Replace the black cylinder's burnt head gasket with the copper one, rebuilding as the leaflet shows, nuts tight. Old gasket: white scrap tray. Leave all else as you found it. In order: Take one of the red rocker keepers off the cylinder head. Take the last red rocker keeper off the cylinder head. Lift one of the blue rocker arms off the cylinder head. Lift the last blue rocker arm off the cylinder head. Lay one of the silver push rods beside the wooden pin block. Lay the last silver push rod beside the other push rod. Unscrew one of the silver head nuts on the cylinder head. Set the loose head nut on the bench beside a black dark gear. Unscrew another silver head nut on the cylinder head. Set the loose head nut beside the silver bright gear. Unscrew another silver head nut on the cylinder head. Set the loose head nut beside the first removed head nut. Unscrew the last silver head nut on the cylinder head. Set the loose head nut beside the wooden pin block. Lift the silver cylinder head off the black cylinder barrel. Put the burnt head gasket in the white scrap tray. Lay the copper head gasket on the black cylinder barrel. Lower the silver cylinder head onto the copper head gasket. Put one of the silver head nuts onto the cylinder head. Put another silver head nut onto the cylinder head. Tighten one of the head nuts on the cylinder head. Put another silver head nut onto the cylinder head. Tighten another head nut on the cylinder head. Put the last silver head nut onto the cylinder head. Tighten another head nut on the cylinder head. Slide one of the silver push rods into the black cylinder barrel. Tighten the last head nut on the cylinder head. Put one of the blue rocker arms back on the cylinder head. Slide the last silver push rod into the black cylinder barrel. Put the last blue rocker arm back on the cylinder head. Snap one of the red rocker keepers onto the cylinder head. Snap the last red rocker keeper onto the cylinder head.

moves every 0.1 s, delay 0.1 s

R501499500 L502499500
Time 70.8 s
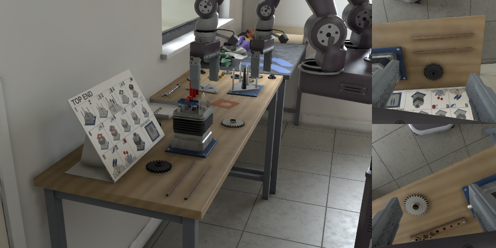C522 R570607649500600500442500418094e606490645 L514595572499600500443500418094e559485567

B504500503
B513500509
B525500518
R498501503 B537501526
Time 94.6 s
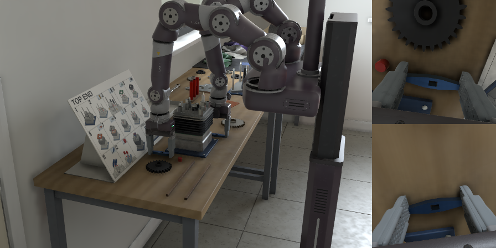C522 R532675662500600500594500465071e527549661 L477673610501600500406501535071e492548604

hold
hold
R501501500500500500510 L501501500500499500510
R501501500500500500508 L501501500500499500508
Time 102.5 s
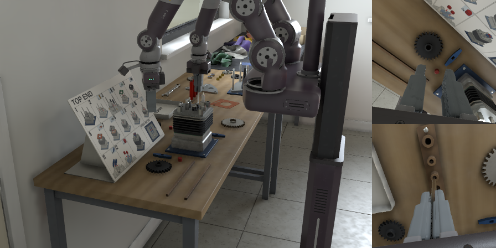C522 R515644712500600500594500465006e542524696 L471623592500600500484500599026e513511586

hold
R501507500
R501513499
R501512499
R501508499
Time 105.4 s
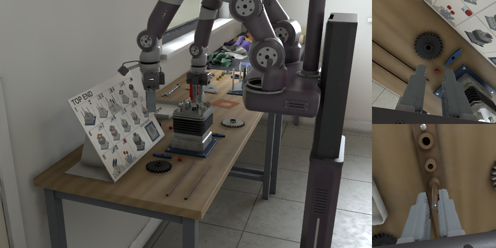C522 R515656712500600500594500465016e537534698 L471624592500600500484500599026e513511586

R501485499
R500472497
R498465488
R495463476
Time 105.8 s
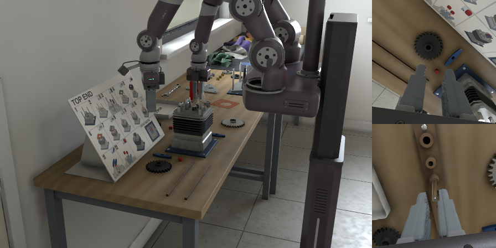C522 R514650711500600500594500465016e540529697 L471623592500600500484500599026e513511586

R492467464
R490472456
R489474454
R489475453
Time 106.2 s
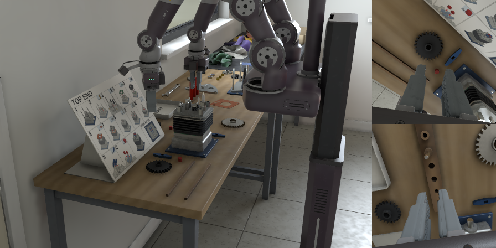C522 R511636697500600501594500465016e544518685 L471623592500600500484500599026e513511586

R489475453
R489474453
R489477452
R489481451
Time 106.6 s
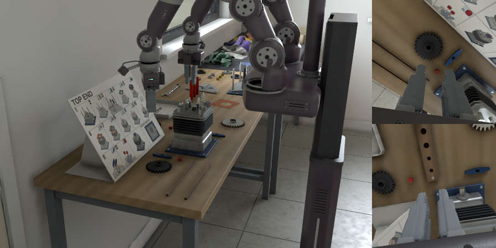C522 R505625677500600501594500465016e547512672 L471623592500600500484500599026e513511586

R488489449
R488497448
R489505449
R490512451
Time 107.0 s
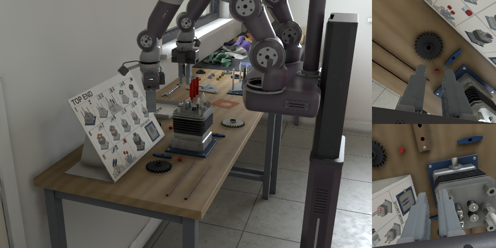C522 R499620656500600501594500465016e546512661 L471623592500600500484500599026e513511586

R492515458
R494513469
R497508483
hold
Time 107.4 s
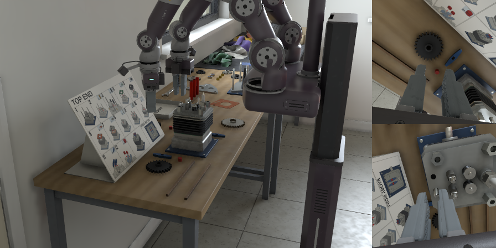C522 R494625638501600501594500465016e541518651 L471624592500600500484500599026e513511586

hold
hold
hold
hold
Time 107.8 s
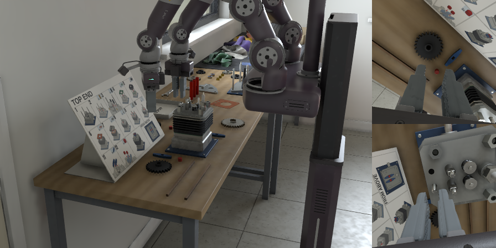C522 R494626637500600500594500465016e541519650 L471623592500600500484500599026e513511586

R501509500
R501518501
R502519501
R502516501
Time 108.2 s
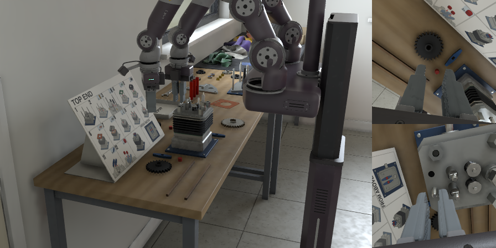C522 R494631637500600500594500465016e539521650 L471624592500600500484500599026e513511586

R501511500
R501508500
R501504501
R502501501
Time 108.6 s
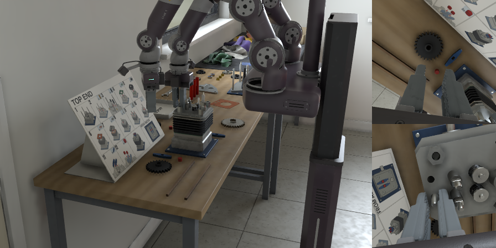C522 R494636637500600500594500465016e536525649 L471624592500600500484500599026e513511586

hold
hold
R501499501500500500484
hold
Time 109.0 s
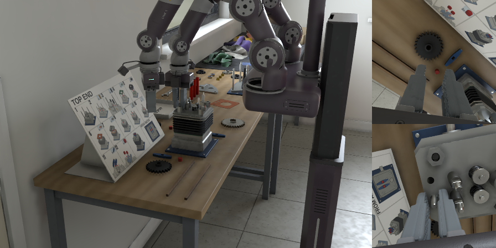C522 R494636637500600500594500465013e536525649 L471624592500600500484500599026e513511586

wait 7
R502499501
hold
hold
hold
R501491500
R501480500
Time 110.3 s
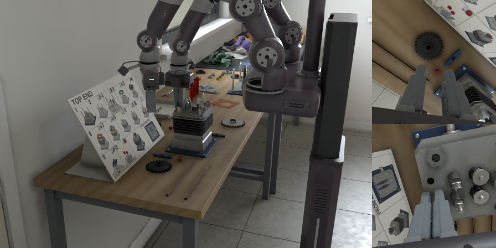C522 R494636637500600500594500465006e536525649 L471624592500600500484500599026e513511586

R501469501
R502462501 L504499502
R502459501 L514500509500504500500
R502459502 L526501518500509500500
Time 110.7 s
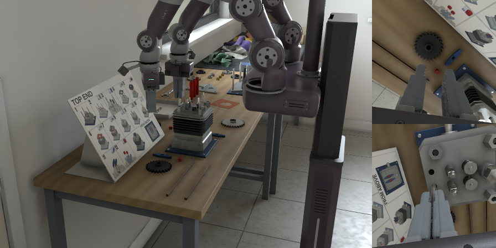C522 R494624637500600500594500465006e542518651 L471624592500600500484500599026e513511586

R503464509 L537501526500513500500
R505472518 L544501530500515500500
R507481533 L546502531500517500500
R509489545 L546502532500518500500
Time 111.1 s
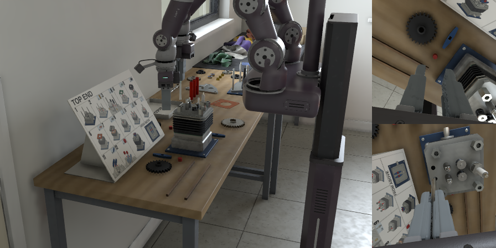C522 R495609641500600500594500465006e549510655 L486625602500600500501500600026e520508592

R510496550 L546502532500518499500
R511502551 L545502531501516499500
R512507550 L538502527501512499500
R513510549 L529501521501508499500
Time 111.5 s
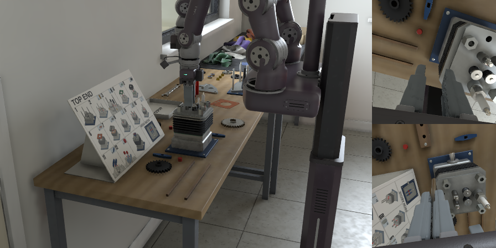C522 R499607661500600499594499465006e553506664 L505626616499600499527501596026e530505600

R514514549 L516500511501504499500
R514516548 L506500504
R514518546
R514519546
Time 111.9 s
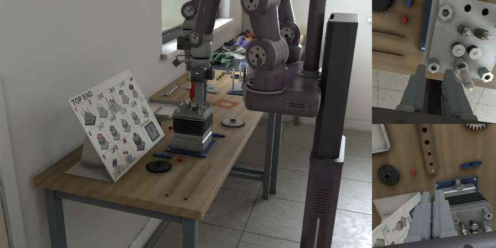C522 R505613682500600499594499465006e554507674 L513627621500600500534500594026e534505603

R515519546
R516519546
R515522545
R514527542 L501499499
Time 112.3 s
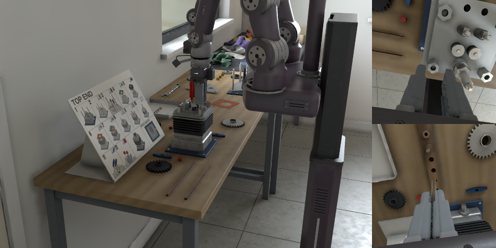C522 R512621702500600499594499465006e553510685 L513627621500600500534500594026e533505603

R511534535
R509539526e483524527 Le501500500
R506537517
R504531509501501501500
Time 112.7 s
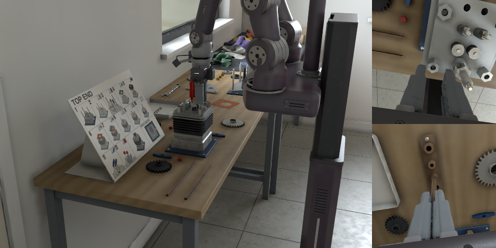C522 R517635717501600499594499465006e548519697 L513626621500600500534500594026e534505603

R503517503
R502505500
hold
hold
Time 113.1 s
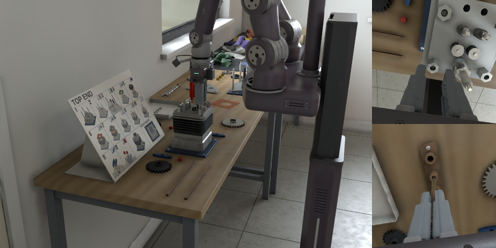C522 R518644720500600500593500464006e545525701 L513626621500600500534500594026e534505603

hold
hold
R500499499
R500499498 L500500499
hold
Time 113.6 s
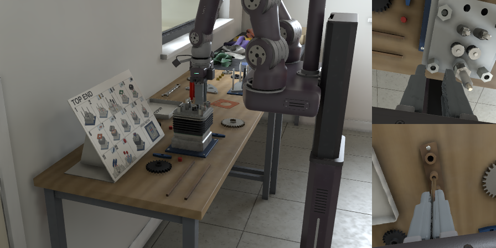C522 R518644720500600500593500464006e544525701 L513626621500600500534500594026e534505603

hold
hold
R501505499 L501507498
R501511499 L502515498
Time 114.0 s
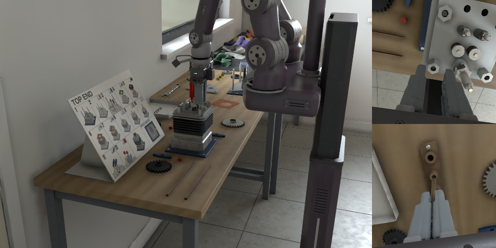C522 R518644720500600500593500464006e544525701 L513627621500600500534500594026e533505603

R500512500 L501516499
R500508500 L500513499500501501500
R501503499 L501510499
L502508499
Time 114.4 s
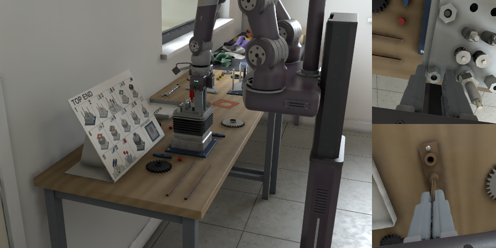C522 R518649720500600500593500464006e542529702 L513634621500600500535500594026e529510607

hold
L501500499500500500474
hold
hold
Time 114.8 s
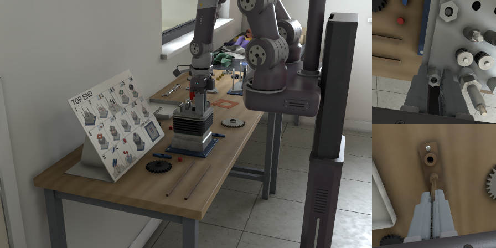C522 R518649720500600500593500464006e542529702 L513635621500600500535500594017e528511608

hold
L500500499500499500500
L500500499500494500500
L500500499500485500500
L500500499500467501500
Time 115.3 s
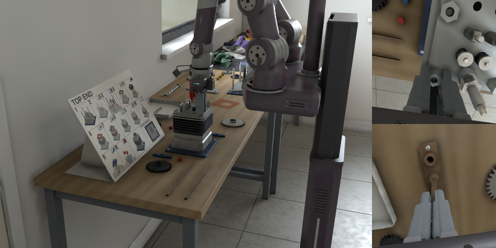C522 R518649720500600500593500464006e542529702 L513635621500600500532500595016e528511608

L500500499500451501500
L500500499500444501500
L500500499499443501500
L500500499499443501500
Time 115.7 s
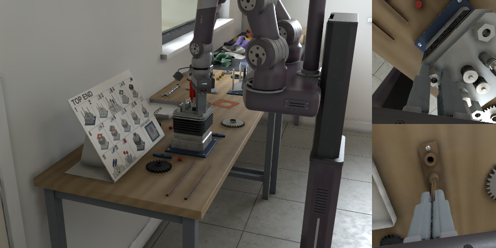C522 R518649720500600500593500464006e542529702 L513635621500600500469500595016e528511608

L500500499499443501500
L500500499499443500500
L501500498499444500500
L501500498499444500500
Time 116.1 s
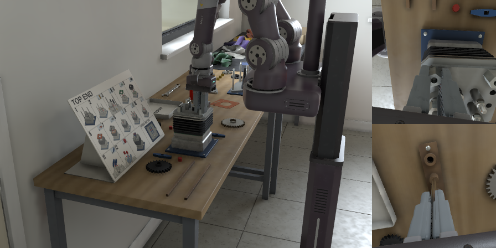C522 R518649720500600500593500464006e542529702 L513635621500600501407500538016e528511608

L501500498499443500500
L501500498499443500500
L501500498499443500500
L501500498499443500500
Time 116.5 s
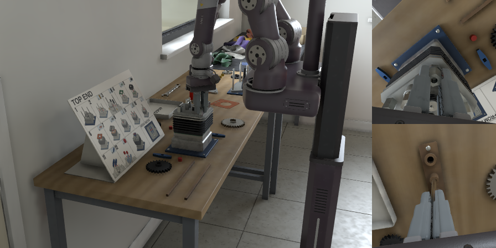C522 R518649720500600500593500464006e542529702 L513635621500600501411500454016e528511607

L502500498499443500500
L502500499499444500500
L502500499499444499500
L502500499499443499500
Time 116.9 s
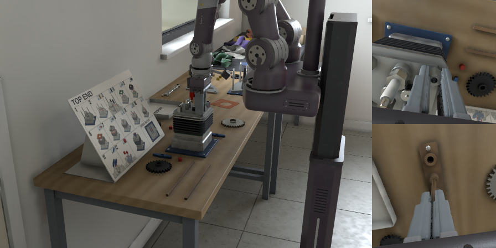C522 R518649720500600500593500464006e542529702 L513635621499600501477500403016e529511607

L502500499499443500500
L502500499499443500500
L502500499499443500500
L502500500499443500500
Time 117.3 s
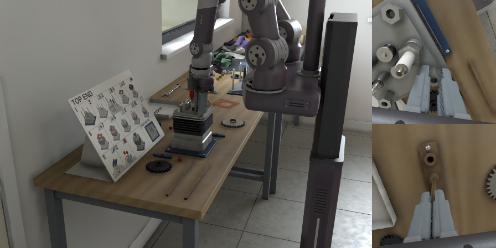C522 R518649720500600500593500464006e542529702 L513635621500600500559501419016e529511607

L502500500499443500500
L501500500499444500500
Re501500500 L501501500499444500500e496500504
L501501500499443500500
